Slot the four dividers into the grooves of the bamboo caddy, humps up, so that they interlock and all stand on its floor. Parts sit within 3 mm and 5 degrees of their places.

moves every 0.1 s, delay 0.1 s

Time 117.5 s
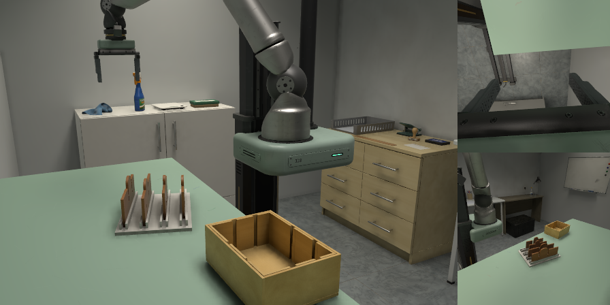C514 R412522568500600500410500456110e496441544

hold
R501501497
R503502491500500500492
R505505481
R508508471500501500483
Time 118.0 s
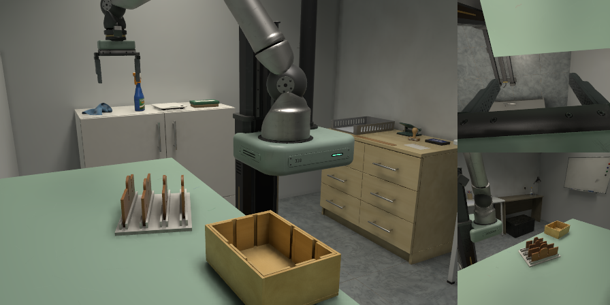C514 R412523565500600500410500457102e496441543

R511511461500502500500
R513512455500503500492
R514512453500505500500
R514513452500505500491
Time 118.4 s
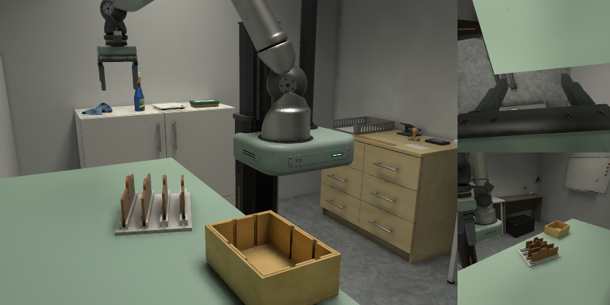C514 R418528548500600500408500460085e501438537

R514513451500505500500
R513513452500505500492
R513513452500505500500
R514513452500505500492
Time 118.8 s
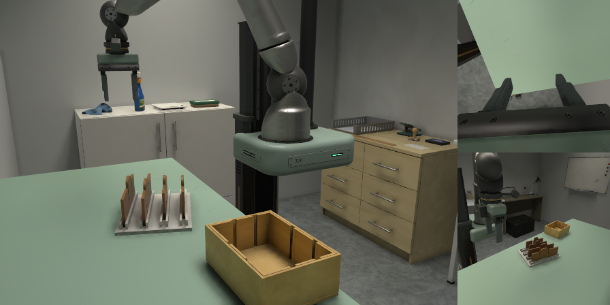C514 R424534526500600500405500468068e505436530

R514513452499505500500
R514513452499506500491
R514513451500506499500
R513513451500505500492
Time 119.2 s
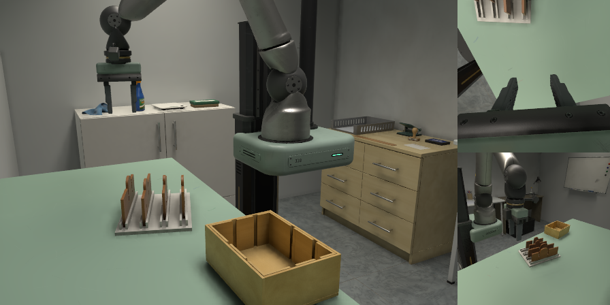C514 R430540504500600500403500476051e507436524

R513514452500505500500e496504487
R514515453500505500492
R513517454499504500500
R513520454499504500493
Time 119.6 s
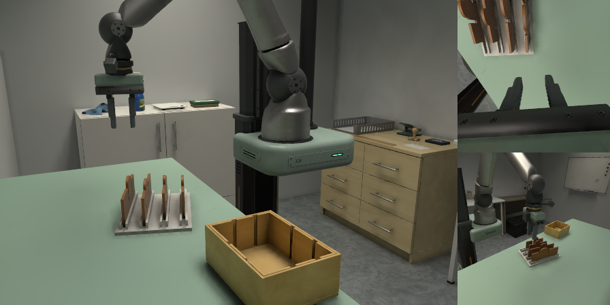C514 R436546483500600500401500484035e505438517

R512523459500503500500
R510525466500502500500
R507524477
R503520487
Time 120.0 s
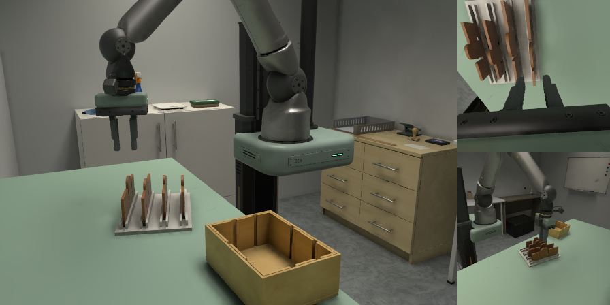C514 R441557466500600500401500488028e501442507

R501514494
R500509498
R500506500
R500504500
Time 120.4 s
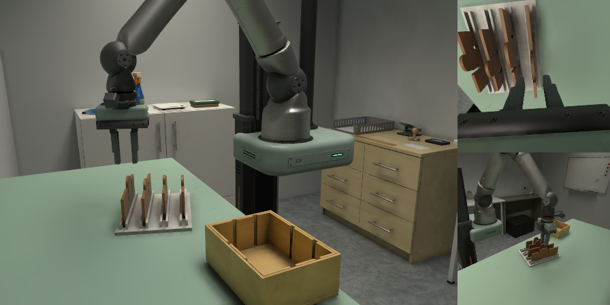C514 R442563463500600500401500488028e498445503

hold
hold
R500501500
R501505499
R501511498
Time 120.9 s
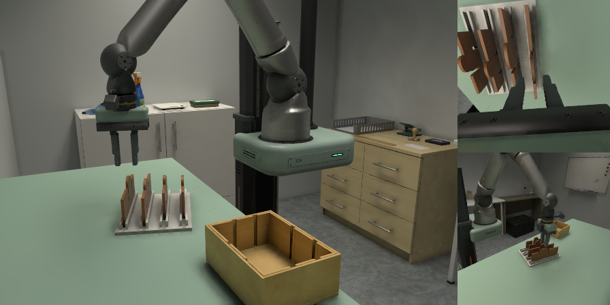C514 R442564463500600500401500488028e497445503

R501519497
R501525497
R501524498
R501519499
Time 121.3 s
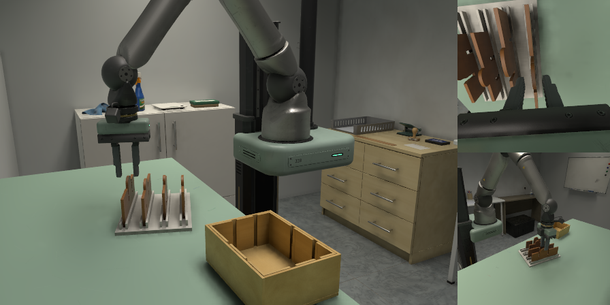C514 R442572462500600500401500488028e494449500

R500512500
R500507500
hold
hold
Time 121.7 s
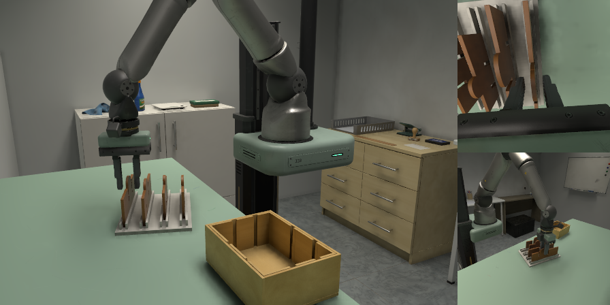C514 R443578462500600500401500488028e491452498

R500499500500499500472
hold
R500500500
hold
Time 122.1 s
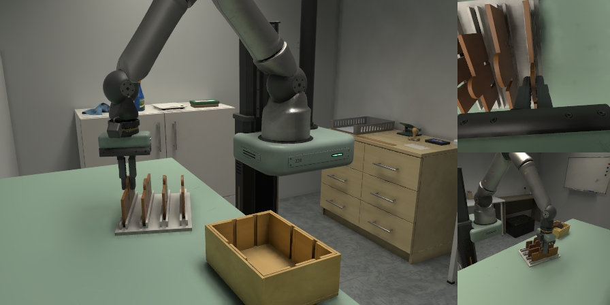C514 R443578462500600500401500487005e491452498

hold
hold
R500495500
R500487500
R501475499
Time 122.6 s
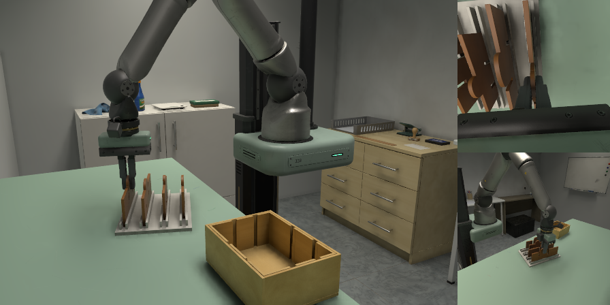C514 R443577462500600500401500487005e492451498

R503464498
R509458493
R516458486500502500500
R525466477500507499500
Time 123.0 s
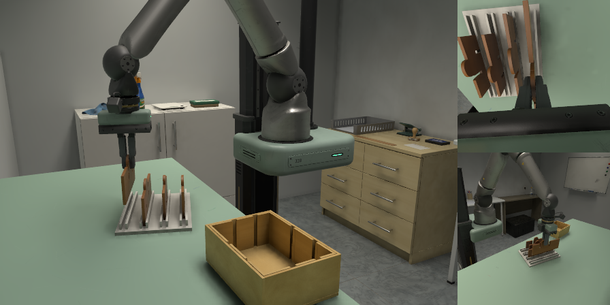C514 R445562461500600500401500487005e499445502

R533477471500514499500
R534489470500524500500
R534496471500533500500
R532500473500537500500
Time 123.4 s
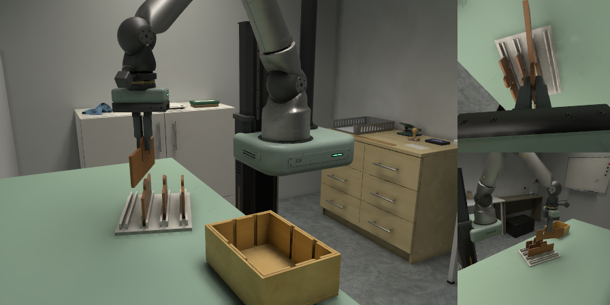C514 R458551449500600500400500510005e510440501

R530500475500537500500
R528500475500537500500
R528500475499538499500
R529500475499538499500e513501489
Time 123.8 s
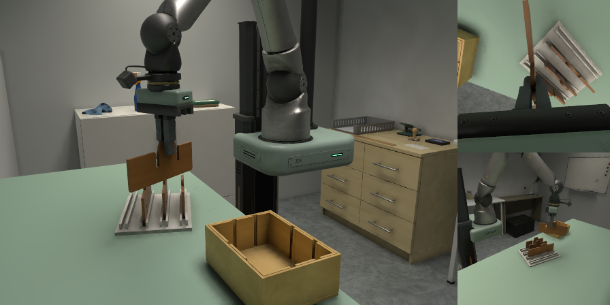C514 R471551437500600500421500562005e518440494

R529500475500538500500e514502488
R529500475500538500500e516503486
R529500475500538500500e517504486
R528500475500538500500
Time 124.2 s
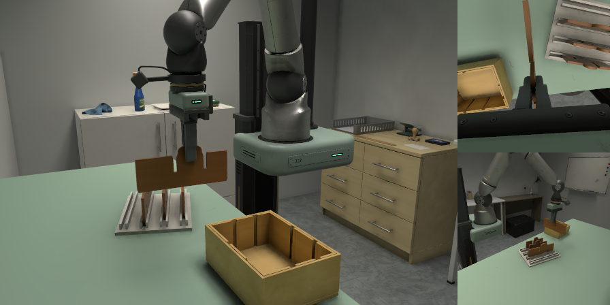C514 R485551426500600500469500595005e525441489

R528500475500537500500
R529500475500537500500
R529500475499538500500
R529500475499538500500
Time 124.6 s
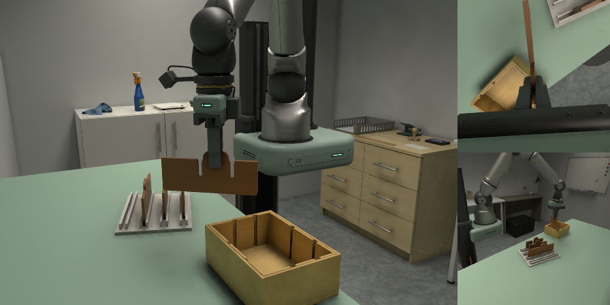C514 R497551415500600500526500596005e533443482

R529500475500538500500
R532501473500536500500
R534502471500533500500
R533505472500524500500
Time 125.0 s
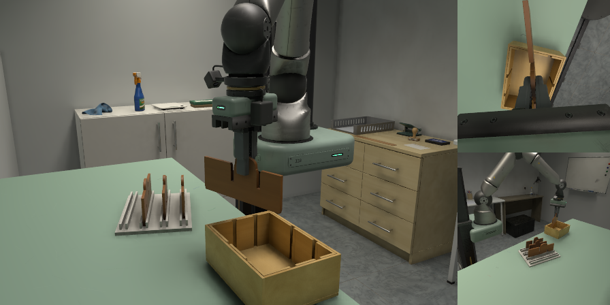C514 R511551403500600500575500566005e543447475

R529509474500514500500
R521511482
R512512489499501500500
R506510495
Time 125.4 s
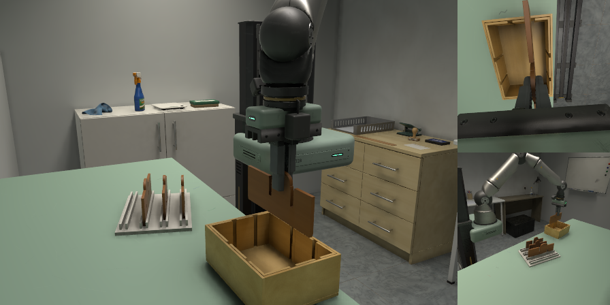C514 R524555393500600501589500546005e550454468

R503507498500500500500
R501504500
R500502500
hold
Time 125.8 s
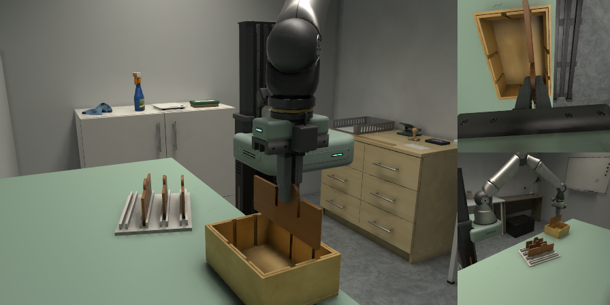C514 R526558391500600500589500545005e551455466

hold
hold
R499503500
R499507501
R500508501
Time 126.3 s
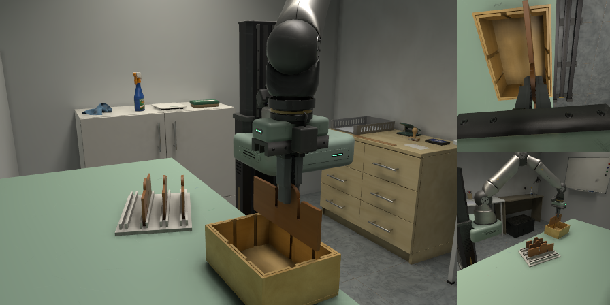C514 R525559391500600500589500546005e551456466

R500507500
R500507500
R500507500
R500508500
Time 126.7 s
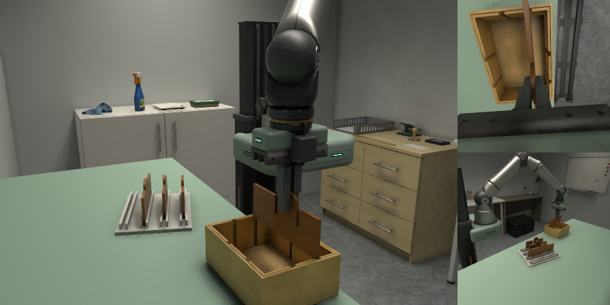C514 R525563391500600500589500546005e551457464

R500509500
R500510500e496503497
R500510500
R499510500
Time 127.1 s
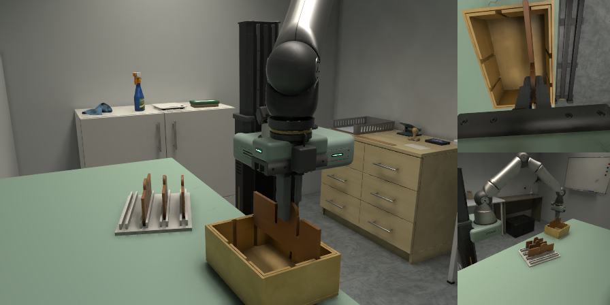C514 R526567391500600500589500546005e550458463

R500511500
R500511500
R500510500
R500510500
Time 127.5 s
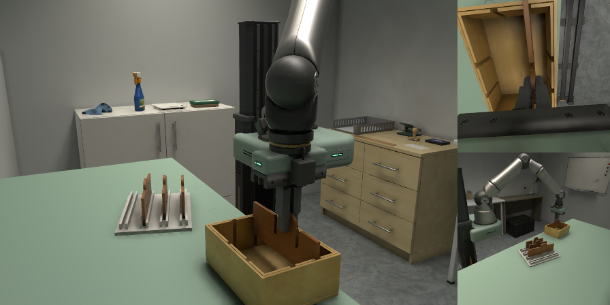C514 R525572391500600500589500546005e550461461

R500510500
R500509500
R500508500
R500507500
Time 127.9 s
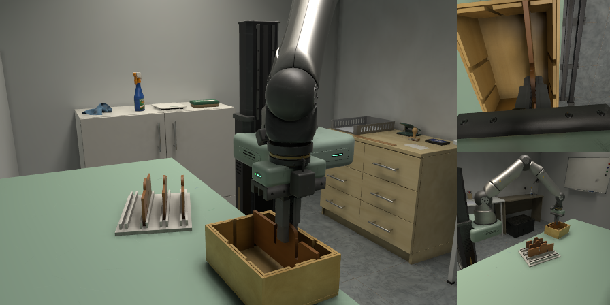C514 R525576391500600500589500546005e550463459

R500505500
hold
hold
R500502500500500500523
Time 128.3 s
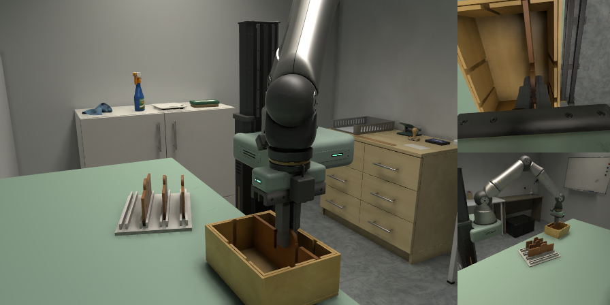C514 R525578391500600500589500546005e550463459

hold
hold
hold
R500496500
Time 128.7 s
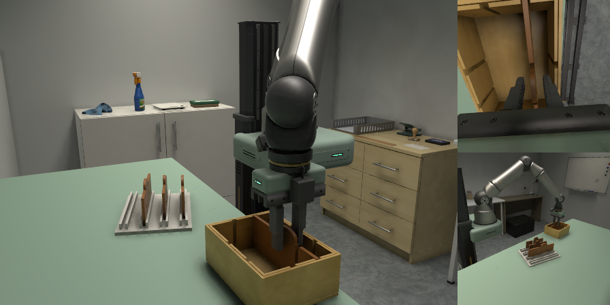C514 R525578391500600500589500546028e550464458

R500490500
R499480502
R497469504
R491466513500501500500
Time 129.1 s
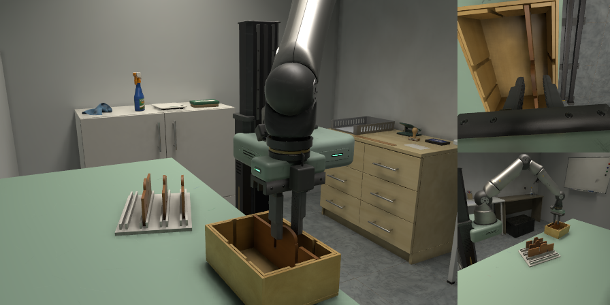C514 R525572392500600500589500546028e550461460

R481473526500503500500
R473483536501505500500
R470492541501506500500
R469498542500507500500
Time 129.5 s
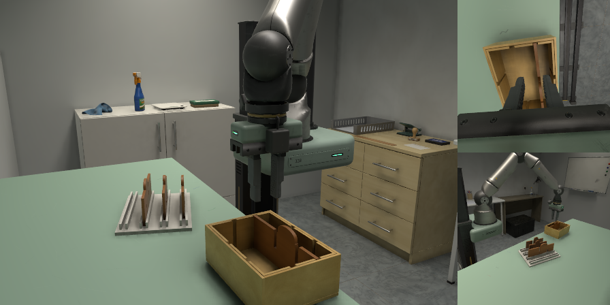C514 R516561404500600500591500541028e548451470

R468500543500508500500
R469501542501508500500
R469500542501507500500
R469500542500507500500e484488518
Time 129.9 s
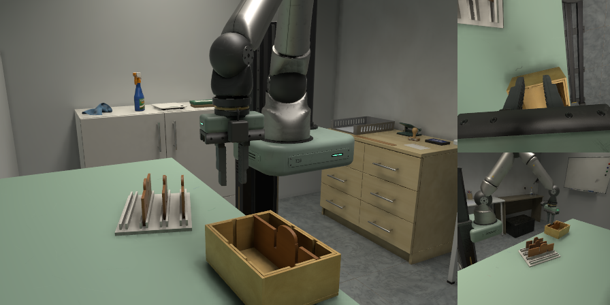C514 R502561423500600500596500530028e542445479

R469500542500508500500e483489518
R469500542500508500500
R469500543501507500500
R470501541501506500500
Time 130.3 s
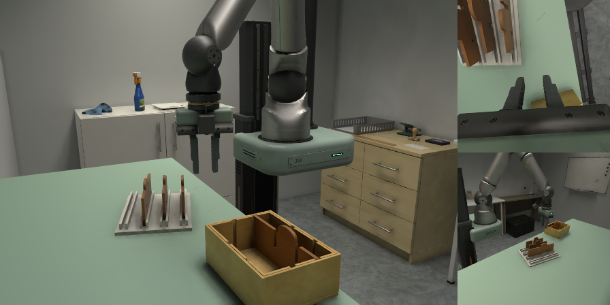C514 R488561442500600500598500518028e535440487

R473502537500504500500
R478503530500503500500
R484504521
R490505513
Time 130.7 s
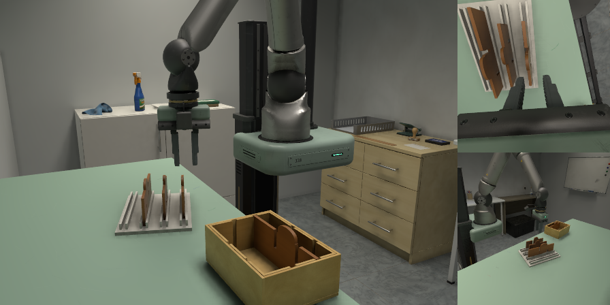C514 R477562457500600500599500512028e529438491

R495505508
R497505504
R499504501
hold
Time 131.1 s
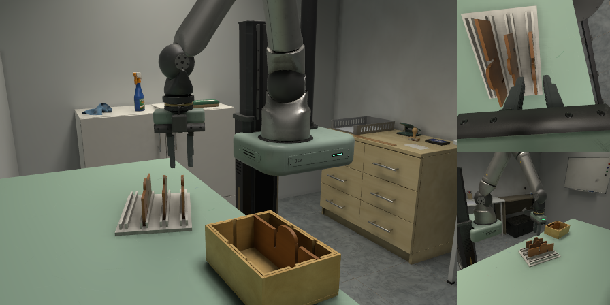C514 R474565461500600500599500512028e527439491

R500500500
hold
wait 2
R500505500
R500511500
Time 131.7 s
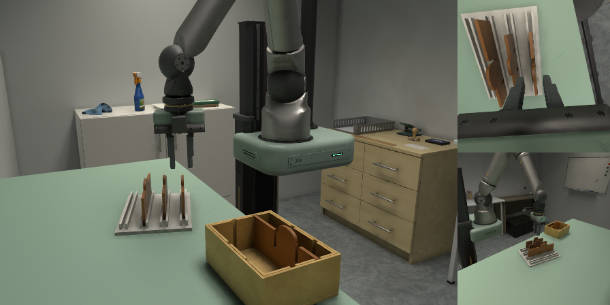C514 R474565461500600500599500512028e527439491

R500518499
R501524500
R500522500
R500517500
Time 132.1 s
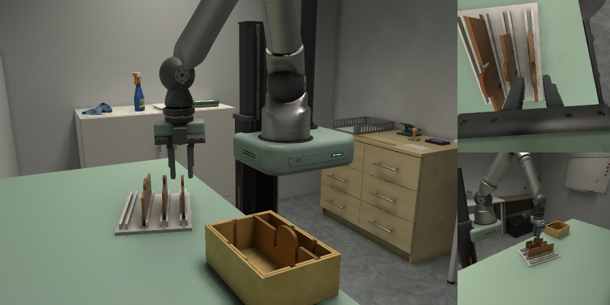C514 R474572460500600500599500512028e524442486

R500511500
R500506500
hold
R500500500
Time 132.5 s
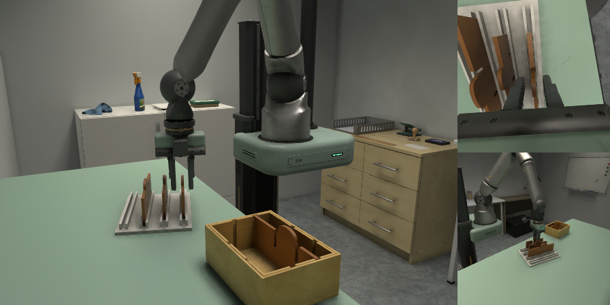C514 R474578460500600500599500512028e521445483

R500500500500499501472
hold
R500500500500500500500
hold
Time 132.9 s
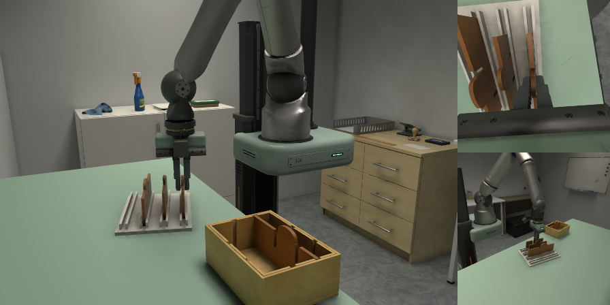C514 R474578460499600500599501513005e521445483

hold
hold
R500494500
R500486500
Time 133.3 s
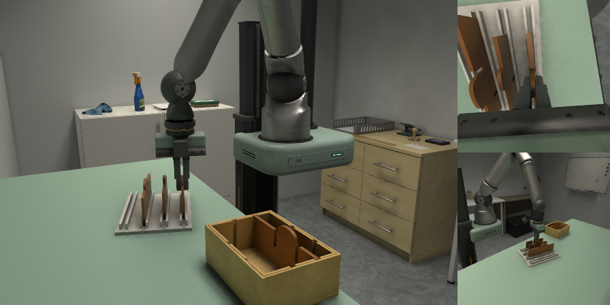C514 R474578460500600500599500513005e521445483

R501475499
R502465497
R507459491
R511458482500499500500
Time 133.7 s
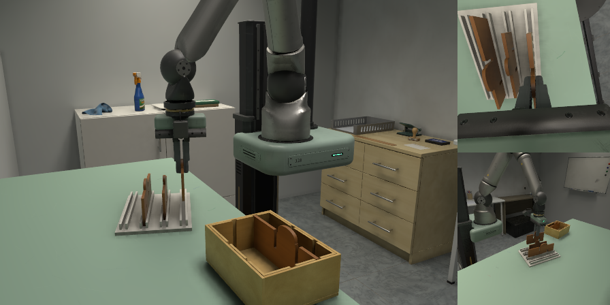C514 R475565459500600500599500513005e527440489

R518466471500494500500e515491515
R523477463500487500500
R525489460500477500500
R526497459500468499500
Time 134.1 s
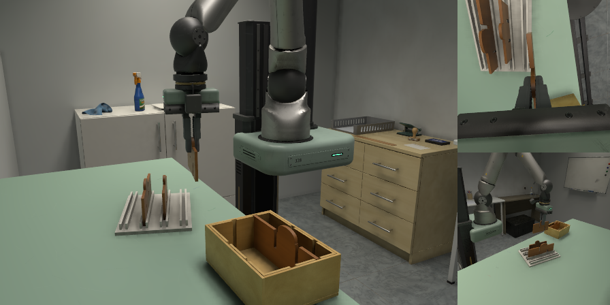C514 R484551446499600500596501528005e534436495

R525499460500464499500
R524500461500463500500
R524500461500462500500
R525500461500462500500
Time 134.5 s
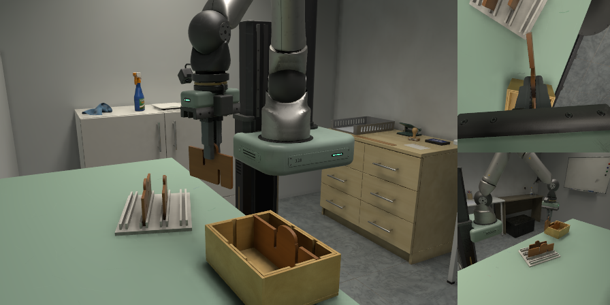C514 R495551428500600500567500575005e536438489

R525500461499463500500
R525500461499463499500
R524500461500463499500
R524501461500464500500
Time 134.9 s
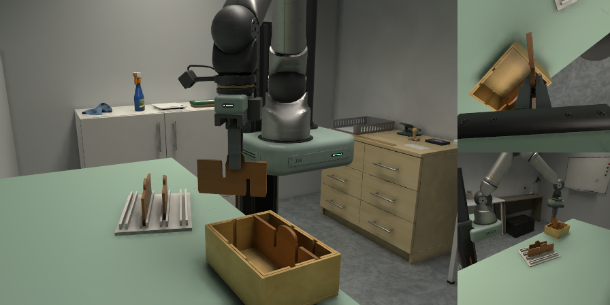C514 R506551410500600500514500599005e536443481

R525501461500464500500
R525501460500466500500
R523502462499476500500
R521504467499486500500
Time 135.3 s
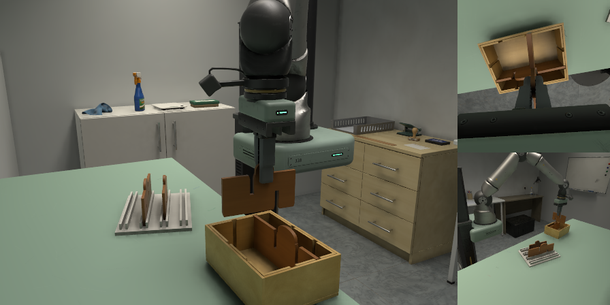C514 R517552393500600501462499593005e537450472

R516506476500493500500
R511507483
R505507490
R502506495
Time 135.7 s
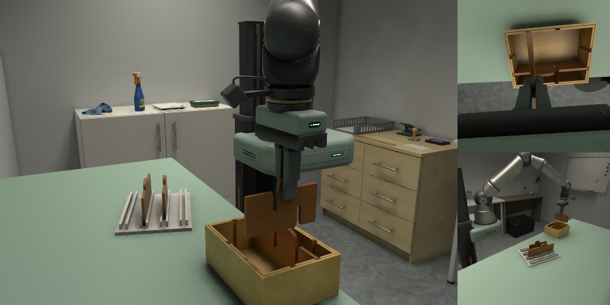C514 R524554383500600501454499589005e538457464

R501504498
R501502500
hold
hold
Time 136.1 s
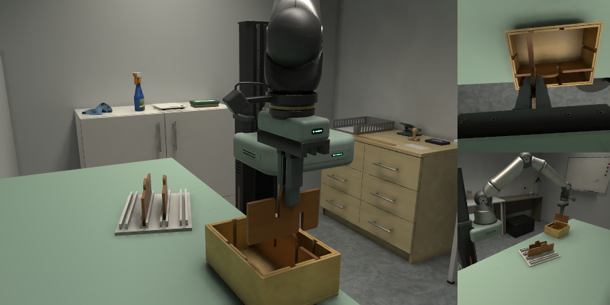C514 R524556382500600500454500589005e539459462

hold
R499505500
R499510501499500500500
R499512501e495502499
R500510500
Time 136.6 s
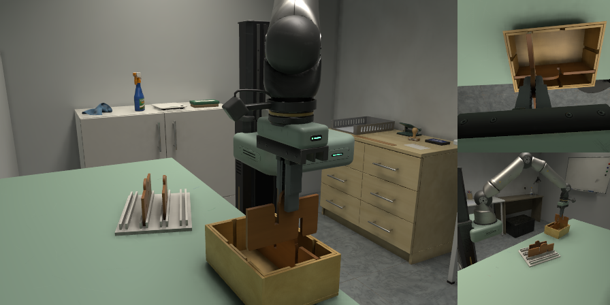C514 R524559382500600500454500589005e538459462

R500509500
R501507500
R500506500
R499507500
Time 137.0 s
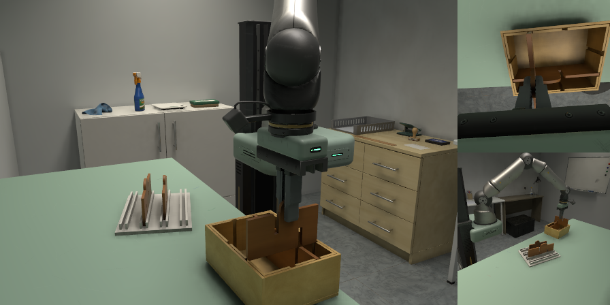C514 R524563382500600499454500589005e537460461

R500508500
R500509500
R500510500
R500511500
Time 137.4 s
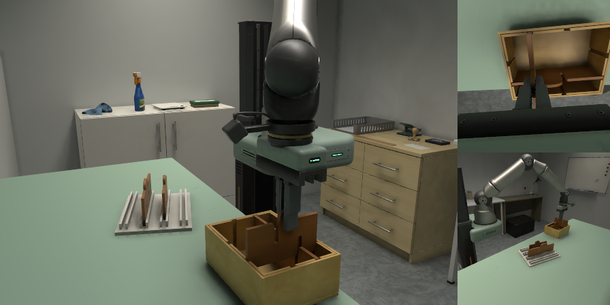C514 R524566382500600500454500589005e537462460

R500510500
R500510500
R500511500
R500511500
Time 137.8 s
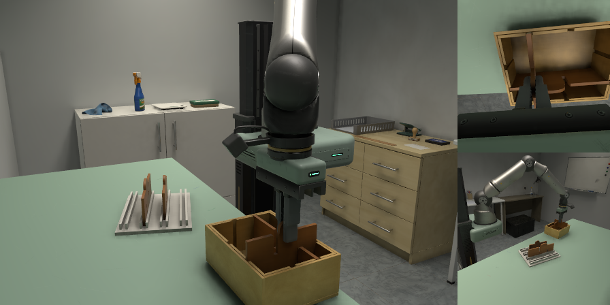C514 R524571382500600499454500589005e537464458

R500510500
R500509500
R500509500
R500508500
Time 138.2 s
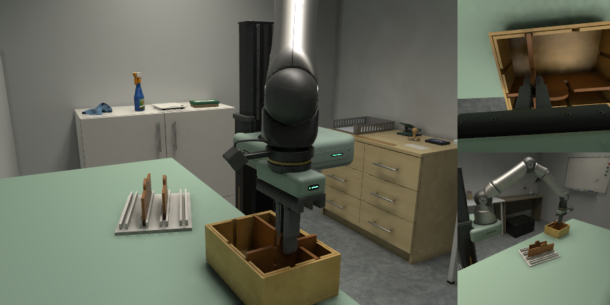C514 R524576382500600500454500589005e537466457

R500506500
R500505500
hold
hold
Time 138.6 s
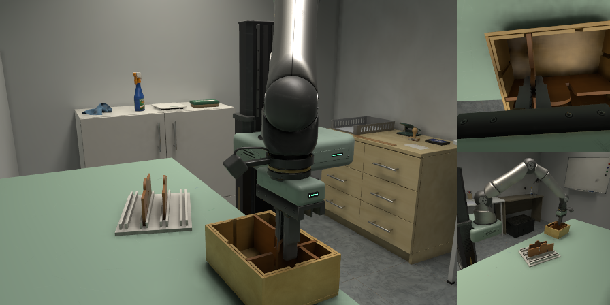C514 R524578382500600499454500589005e537467456

R500500500
hold
hold
hold
R500500500500500500523
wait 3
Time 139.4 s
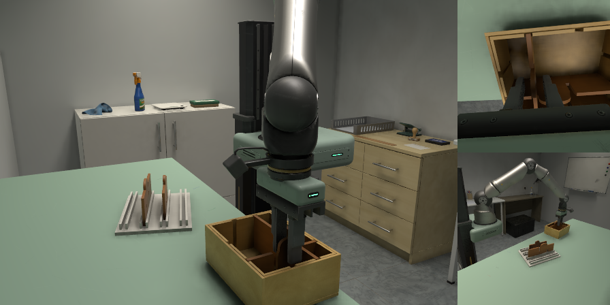C514 R524578382500600499454500589028e537467456

R500498500
R500492500
R499483501
R496471504
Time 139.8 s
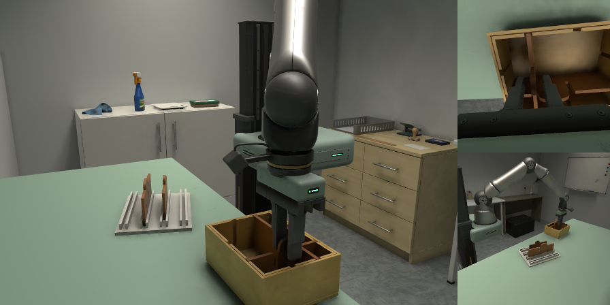C514 R524575382500600499454500589028e537467456

R490466511500498500500
R478471523500494500500
R469482533501488500500
R464492538501482500500
